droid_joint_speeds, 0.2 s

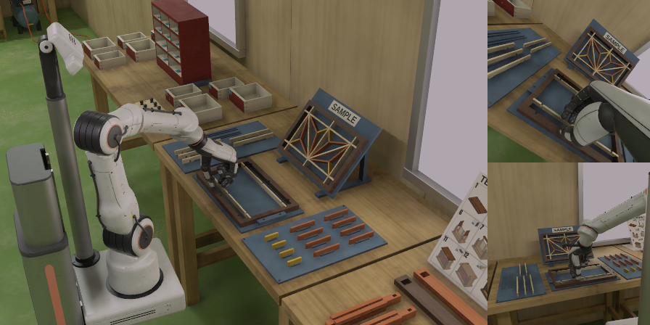R joints -42 -16 134 -44 44 46, 417 251 39, -4 0 -100, 99 11 -4, 12, tips 22 50 177, 33 83 178, 8 83 178, -14 57 94, -30 55 85. Torso joints 329. Base. Camera -160 -1535 1233, 30 80 -51, 93 -36 -2

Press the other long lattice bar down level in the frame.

[-0.02, -0.03, -0.15, 0.17, 0.09, -0.36, 0.91, 0.000, 0.000, 0.000, 0.000, 0.000, 0.000, 0.000, 0.000, 0.000, 0.000, 0.000, 0.000, 0.000, 0.000, 0.000, 0.000, 0.000, 0.000, 0.00]
